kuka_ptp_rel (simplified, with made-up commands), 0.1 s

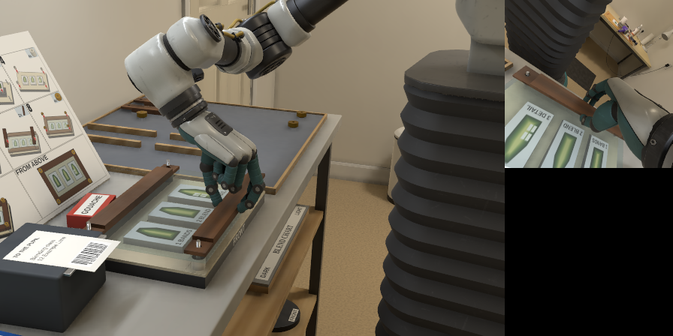R joints 4 50 105 90 -100 -81, 338 -345 65, -1 1 -100, -18 98 1, 25, tips 15 27 124, 24 67 125, 6 68 125, -10 43 56, -22 42 51. Torso joints 389. Base. Camera 1085 47 434, -84 -40 -35, -44 90 3

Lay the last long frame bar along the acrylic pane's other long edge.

PTP_REL {A1 -0.03, A2 -0.29, A3 -0.17, A4 -0.32, A5 -0.05, A6 -0.19}
GRIP(10.0)
